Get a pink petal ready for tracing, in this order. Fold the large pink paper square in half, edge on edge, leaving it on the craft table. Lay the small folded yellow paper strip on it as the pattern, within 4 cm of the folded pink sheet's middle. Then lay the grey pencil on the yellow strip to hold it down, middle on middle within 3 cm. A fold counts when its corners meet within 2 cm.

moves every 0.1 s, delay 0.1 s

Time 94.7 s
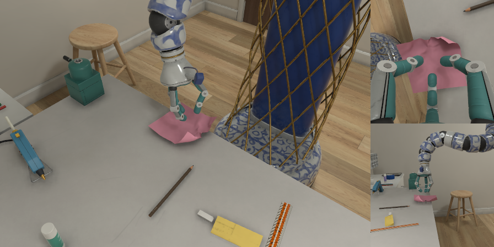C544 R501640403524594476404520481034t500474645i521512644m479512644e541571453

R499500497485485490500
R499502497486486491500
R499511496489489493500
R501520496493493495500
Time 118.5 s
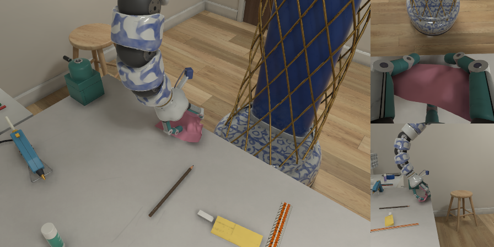C544 R500648406537583542538528412050t500467646i528516647m471516647e494534409

Re511514502
Rm484510502e513514504
hold
Rm484510502e512517504
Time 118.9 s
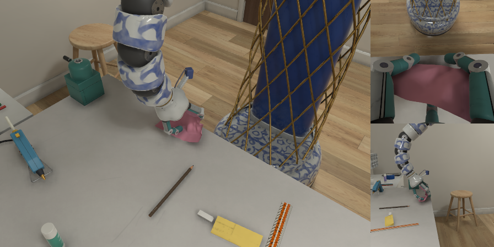C544 R500648407536583542538528412050t500467646i528516647m471516647e497536410

Rm485510502e513518506
Re513519506
Re512519507
R501504501e511521507
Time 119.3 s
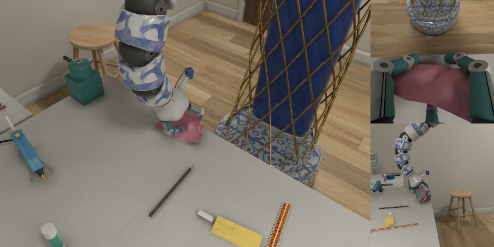C544 R501648407537583542538528412051t500467646i528516647m470516647e501538411

Rm486511502e510521508
Re509520508
Re508520509
Re507521510
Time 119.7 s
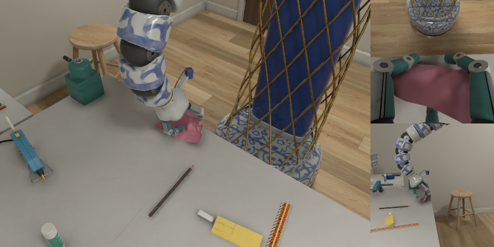C544 R500649407536583542538528412051t500467646i528516647m470517646e504542413

Re506521511
Rm486510503e505521512
Re503522512
Re501523513
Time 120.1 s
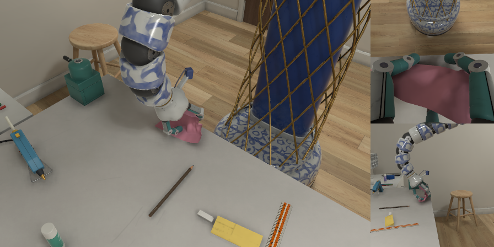C544 R500649407536583542538528412050t500467646i528516647m471517646e507547416

Re499522513
R502503500e497522513
R502503501e495522513
Rm486509503e494521512
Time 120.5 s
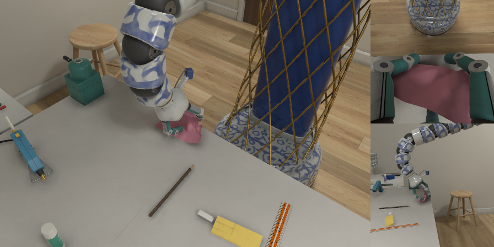C544 R500649407536583542538528412050t500467646i528516647m471517646e508552420

Re493520513
Rm486509504e492519512
R504503503t500489500i510506500m475515501e494517514
R506502504498500501500t500477500i520512500m462522497e500514519
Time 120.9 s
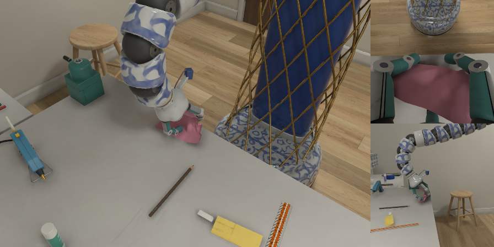C544 R500649407536583542538528412050t500467646i528516647m471517647e506558425

R507502507497500502500t500467500i529517500m447531491e503512524
R507502507496500504500t500466500i532519499m437538483
R506505507495500505500t500478500i523514499m438537481
R506509508495500505500t500488500m438537476
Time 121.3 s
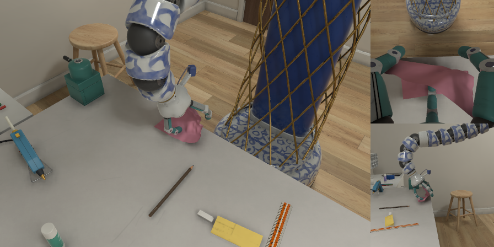C544 R501647408533586538537525411108t500430647i560535647m460523648e507561435

R505510506494500505500t500493499m440536472
R502511504494500505500m442534472
R499501499502500499500t500511499i490494500m455527478
R498502499t500512500
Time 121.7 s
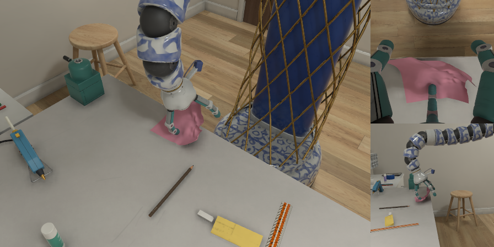C544 R502646408526592530535520409132t500421647i568540647m444532648e508560443

Rm477513484
Rt500503500m494503495
Rm500501499
Rm505499502
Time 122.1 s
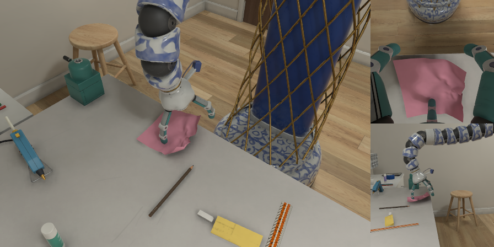C544 R501645407526591531535521409138t500433646i558534647m416548636e509559441

R504504503m510496505
Rm515493507e504501489
Rm519491508e508498487
Rm523488509e511496484
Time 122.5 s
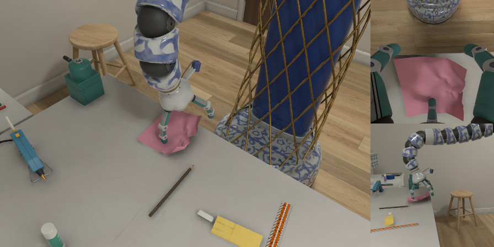C544 R501645407527591532535521409136t500433647i557534647m418547637e509559440

R504505504m524488509e510496484
Rm522488507e509496484
Rm517490505e507496485
Rm511493504e507495486
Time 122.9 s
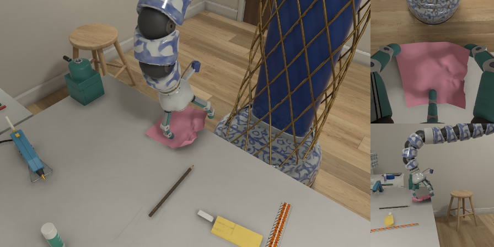C544 R501646407528591532535522409119t500433647i557534647m441536645e513556436

Re506494487
Rm500499502e506493488
Rm496501501e505493488
Rm493503500e505493488
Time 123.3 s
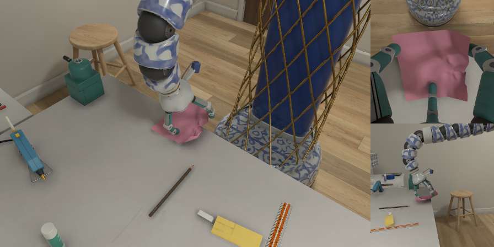C544 R501646408529590534535523409109t500433647i558534647m453528648e516554432

R502501501m491505499e505492488
Rm489506499e505491489
Rm487507498e503492488
Rm486508497e502491487
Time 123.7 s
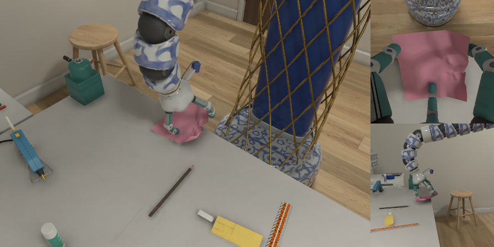C544 R502646408529590534536523409110t500433647i558534647m452528648e518550429

Rm484508497e501491488
Rm483508497e500491488
Rm483509497e499491488
Rm482509496e498490488
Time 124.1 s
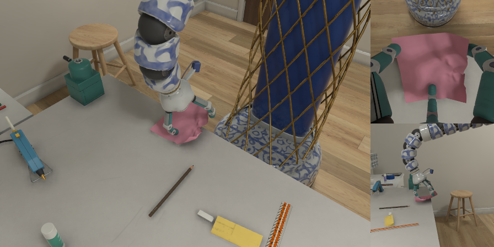C544 R502646408529590534535523409112t500433647i558534647m449530647e519546425

Rm481510496
Rm482510496e495492489
Rm482510496e494491489
Rm481510496e493492489
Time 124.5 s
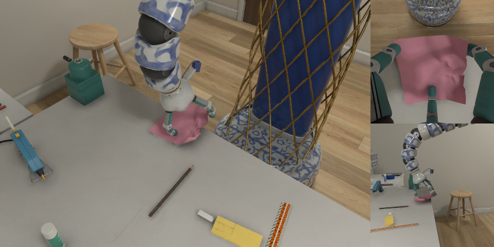C544 R502646408529590533536522409115t500433647i558534647m445532646e518541421

Rm482510496e491492489
Rm482510496e491493490
Rm482510496e490494490
Rm482510496e489495490
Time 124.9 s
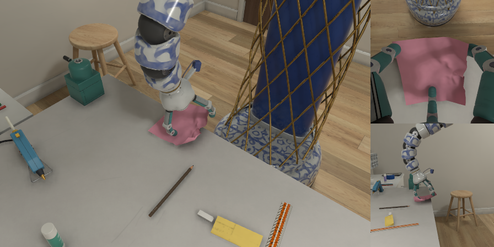C544 R502646408528590533536522409117t500433647i558534647m443533646e517538419

Re487494489
Re487495490
Rt500493500i506503500m478513494
R500501500t500488500i511506500m472517491
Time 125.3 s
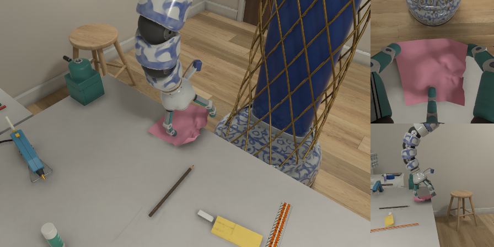C544 R502645408528590533535522409118t500433647i558534647m441533646e514532416

R500498500
R501495500m474516490e493496495
R500493499m479514489e491494494
R498487500m490507493e488487494
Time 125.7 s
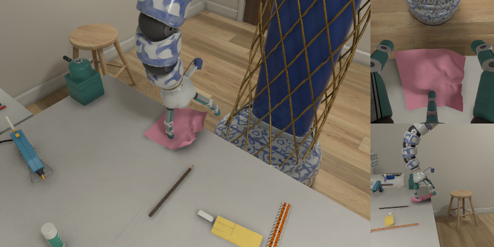C544 R502644408528591532535522409142t500421647i568540647m424543644e514530416

R499482500m503499501e492483496
R500480501m514492507e492481497
R502481500m516490508e492479497
R502484500e491482497
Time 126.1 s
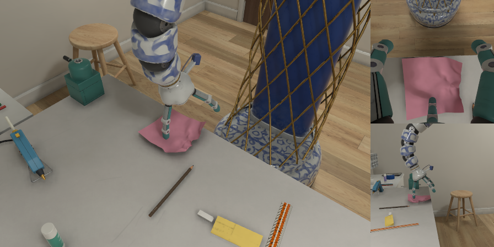C544 R502640408529590534536523409142t500421647i569540647m419547641e511525415

R501488500m506496503e491486497
hold
hold
hold
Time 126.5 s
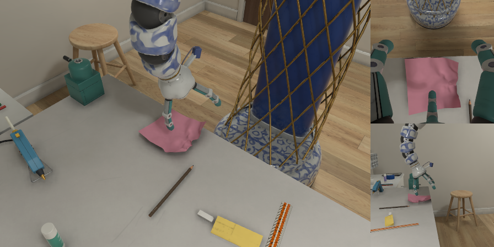C544 R502636408529589535536523410142t500421647i569540647m431540647e508519414

R501499500
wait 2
R501506501498498501500
R500516503496495502500
R500522505495494503500
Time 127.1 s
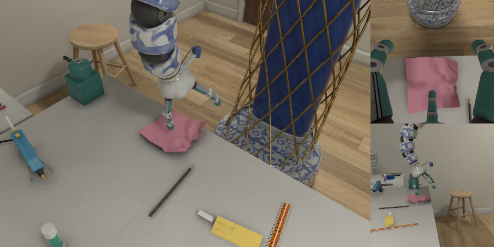C544 R502636408529589534536523410142t500421647i569540647m431540647e508519414

R501522506496494503500
R501518504497496502500
R501514503498497501500
R501509502
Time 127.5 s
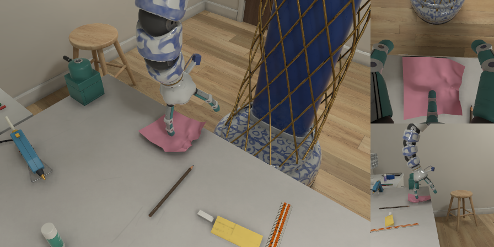C544 R501643409524592532541520411142t500421647i569540647m431540647e509522415

hold
R502501502
R504501503
R505500506
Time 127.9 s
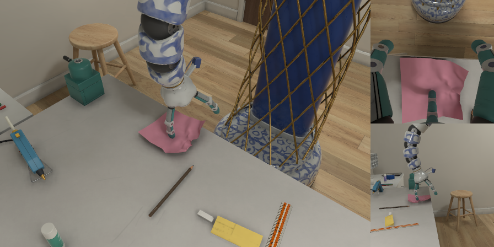C544 R502645410523592531543519412142t500421647i569540647m431540647e509523415

R507500510m502499500
R509500512
R510500513
R511500513
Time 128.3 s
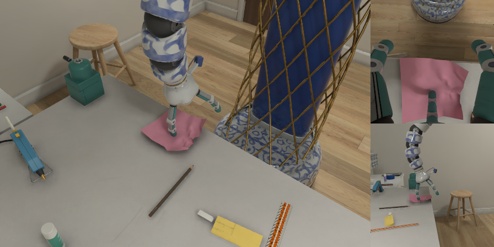C544 R503645412523592530542519411142t500421647i569540647m431540646e509522416

R510500513
R508500511m501500501
R507500509
R505500507e504501504
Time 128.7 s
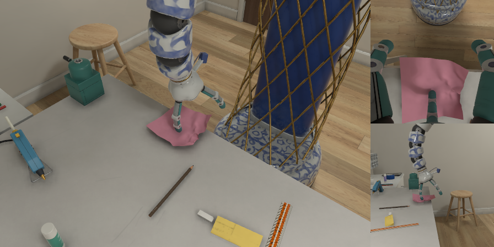C544 R506645416523592531543519411142t500421647i569540647m431540646e510521419

hold
R501497502m502498501
R499492499
R497485496
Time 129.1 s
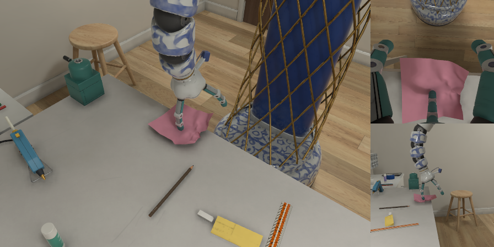C544 R507645417523592530543519411142t500421647i569540647m432540647e511521420

R495477493m499500500
R493469490e493476500
R491461487e487468499
R490455487e482462499
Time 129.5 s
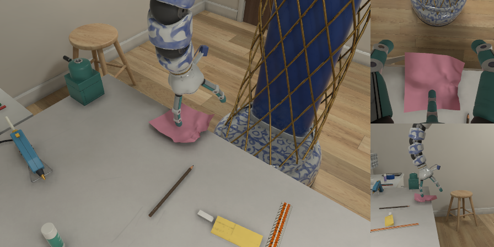C544 R506639415523592531542519411142t500421647i569540647m432539647e510516420

R489451485e481459499
R491459487
R493475492
hold
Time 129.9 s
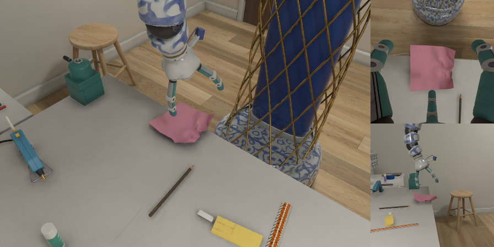C544 R502625411523592531543519411142t500421647i569540647m431539647e505503421

hold
hold
R501499501
R501498501
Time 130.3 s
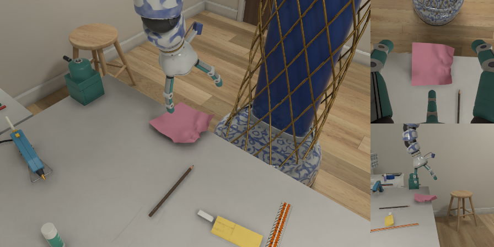C544 R501622410524592531543519412142t500421647i569540647m431539647e504501420

R501493500e500495499
R501485500e500487499
R501476500e500478500
R501470501e501473500
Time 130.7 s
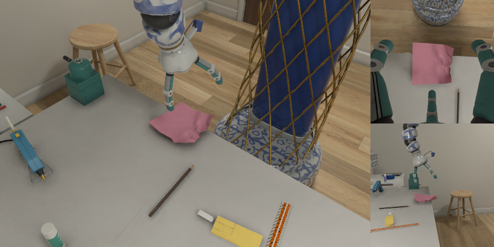C544 R501619410524592531543519412142t500421647i569540647m431539647e504500421

R501468501e501471500
R501469501e500471499
R502471501e500472499
R501476501e500476497
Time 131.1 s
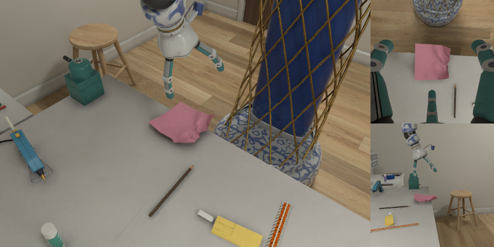C544 R501609410524592531543519412142t500421647i569540647m431539647e504490421

Re500485497
R501493501
hold
R501498500
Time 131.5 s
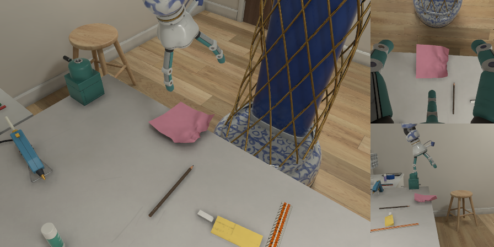C544 R501605410524592531543519412142t500421647i569540647m431539647e504484420

hold
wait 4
R500499501
R498499502501499501500
R496499502501498502500
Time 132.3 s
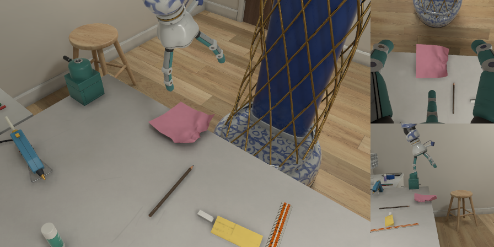C544 R501604410524592531543519412142t500421647i569540647m431539647e504484420

R495500502501497502500
R494500502501496502500
R492500503502495503500
R491500503502495504500
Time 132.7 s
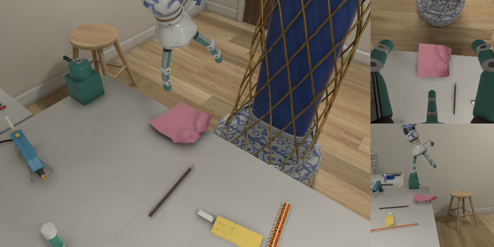C544 R500605410521592533545521413142t500421647i569540647m431539647e504484420

R490500503503494504500
R489499503503493504500
R487499503503492504500e510506492
R486499503503492505500
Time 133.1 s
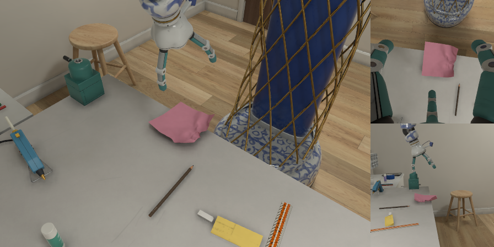C544 R496605411515592537549525417142t500421647i569540647m431539647e506485418

R485499502504491505500
R485499502504490506500
R483499501505489506500
R483498501505489507500
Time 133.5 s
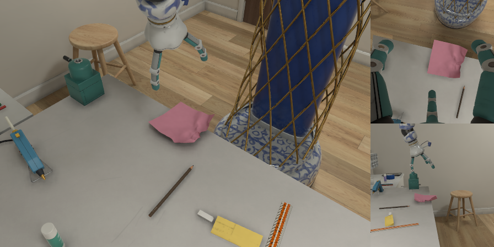C544 R490605412507591542556531423142t500421647i569540647m431539647e509487415

R482497500505488507500e517510490
R482496498505488507500
R482495497506487507500
R481495496507486507500
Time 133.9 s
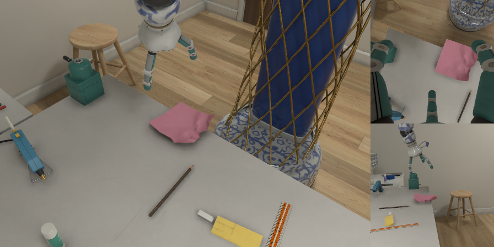C544 R484604412494588547563539433142t500421647i569540647m431539647e514489412

R482495496507486508500
R483494495508485508500e522516488
R484493493508485508500e524518489
R485492490508484508500e525520489
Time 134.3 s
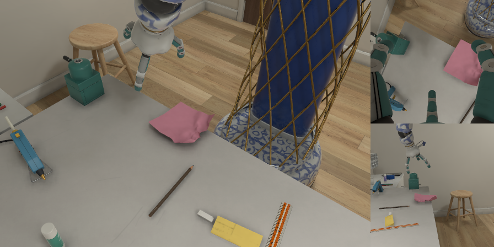C544 R477602411480583551569550447142t500421647i569540647m431539647e520493408

R486492487508484508500e526519490
R488492486509483509500e527520489
R490492485510483509500e529523490
R493492483510482509500e529523491
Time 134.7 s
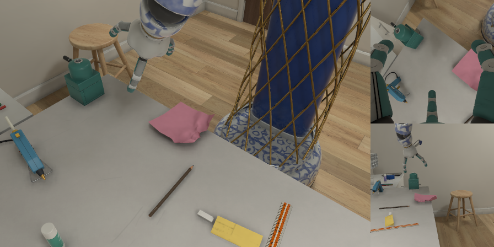C544 R471600407463576554572560464142t500421647i569540647m431539647e528499405

R496492481510482508500
R498492479511482508500
R501492477511482509500e534530495
R504493476511482509500e536533497
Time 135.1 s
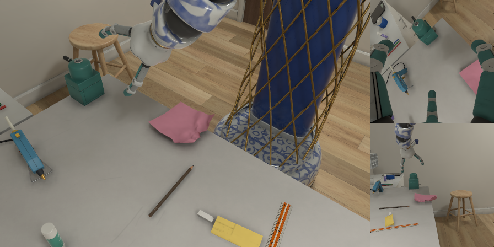C544 R469597401446565553571569487142t500421647i569540647m431539647e537505402

R509494475511482509500e538535500
R513496476512482509500e537534502
R517495473512481509500e539533504
R520498475512482509500e537535505
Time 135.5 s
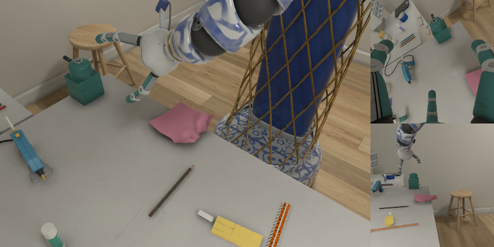C544 R470595392430553548564576510142t500421647i569540647m431539647e549516401

R523501475512482509500e536537506
R526502474511482509500e536537509
R529504475511482508500e536538512
R530506478510483508500
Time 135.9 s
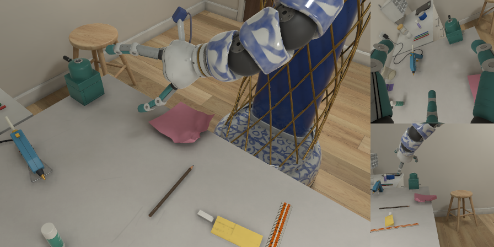C544 R478594382415538537550579535142t500421647i569540647m431539647e564530404

R531508479509484508500
R530510480507485509500
R528512482504486508500
R525514484502487507500e518541522
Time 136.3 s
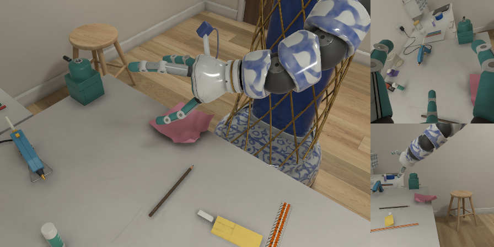C544 R487597375407526524535579550142t500421647i569540647m431539647e573542409

R521515486499489506500e512539523
R516517489496490506500e506540523
R511516489493491505500e501536522
R507518492491492503500e497535523
